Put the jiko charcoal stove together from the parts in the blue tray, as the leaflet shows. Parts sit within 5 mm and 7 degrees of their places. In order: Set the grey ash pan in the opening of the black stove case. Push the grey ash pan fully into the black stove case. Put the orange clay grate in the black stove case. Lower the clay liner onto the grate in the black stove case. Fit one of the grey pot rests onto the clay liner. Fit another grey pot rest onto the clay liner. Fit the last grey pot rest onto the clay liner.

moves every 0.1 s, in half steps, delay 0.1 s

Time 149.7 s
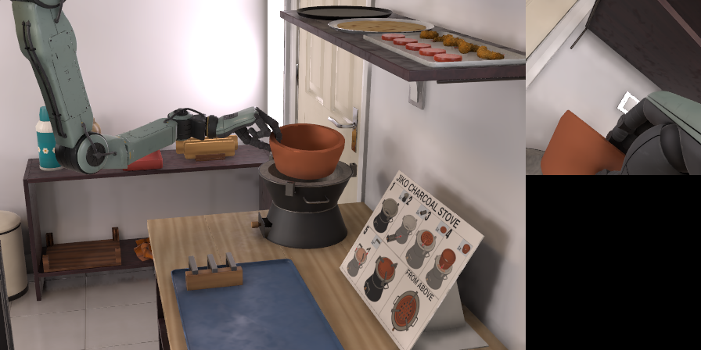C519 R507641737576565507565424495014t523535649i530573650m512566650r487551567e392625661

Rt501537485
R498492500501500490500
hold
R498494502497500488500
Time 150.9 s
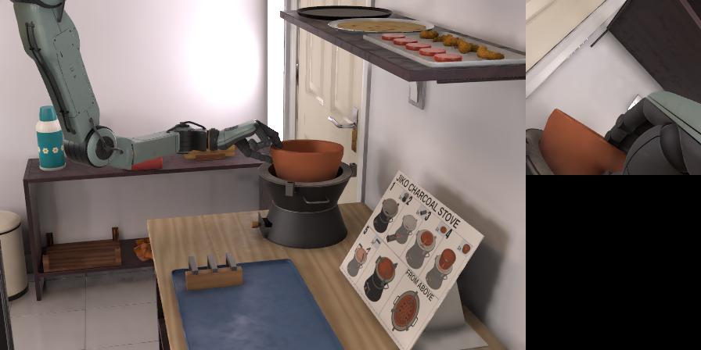C519 R508652742578563500563423504014t519536648i532570650m513568651r487551567e396623667

R500502496500500522500
R504492496502500526500
R504490494502500528500
R504492494500500528500
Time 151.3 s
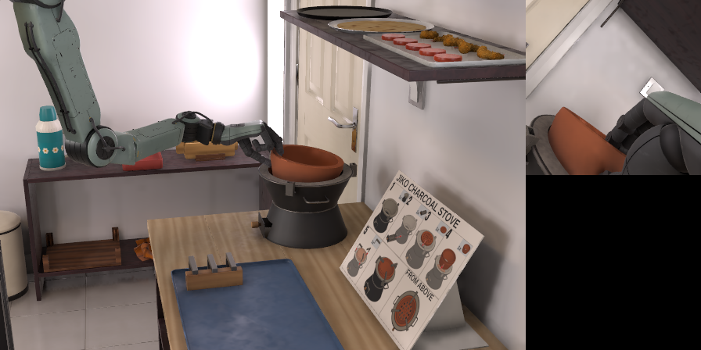C519 R508655742563578500578437503013t520535648i531570650m511566650r487551567e397623667

R504494494500500530500t504538485i498487495m495483489
R506496496499500532500
R504498496499500532500t505539485i499491497
R504500494500500530500m498486491
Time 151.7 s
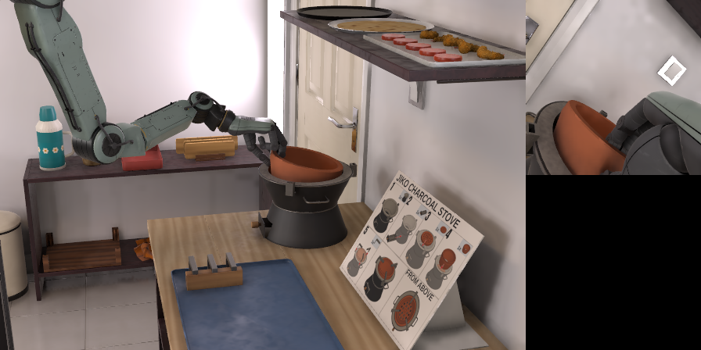C519 R509655741541591501591459503009t519536648i530565648m508564649r487551567e401622669

R504500494500500530500
R504500494500500526500
R502500496501500518500i498493497m502487493
R500500496499500510500
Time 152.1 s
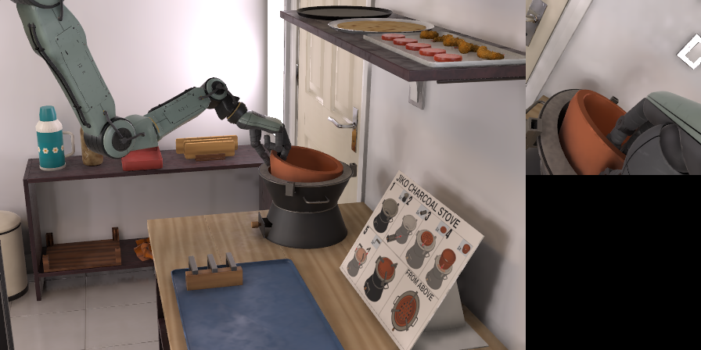C519 R509655740521598501598479503008t519538649i531565648m505565648r487551567e407619673

hold
R500500498500502502500t503535485m498485493
hold
hold
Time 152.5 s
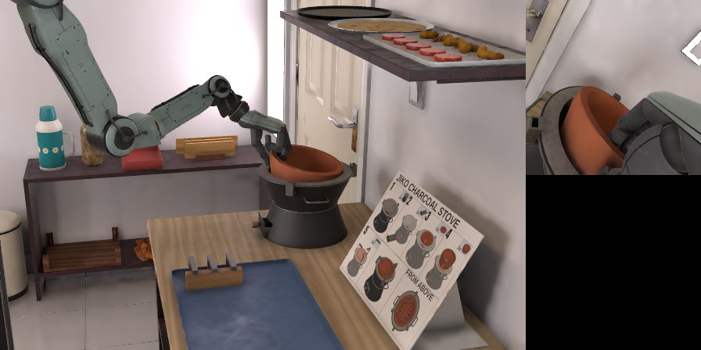C519 R509656740518598501598482503007t521539649i530566648m508565648r487551567e409618674

R498504498t501528489i499495498m500489495r500501500
R496506498t499521492i500498499m501493497
R498504498t498514496i501501501m501496499
R498502498t497511497i501502501m500497500
